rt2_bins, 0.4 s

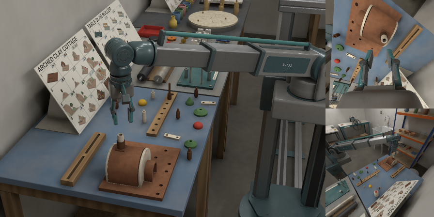R 591 -586 206, 0 0 -100, 52 -85 0, 36. Base. Camera 1691 -149 942, -83 -23 -51, -27 96 0

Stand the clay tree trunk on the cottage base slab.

0 53 132 123 128 127 126 160 128 128 128
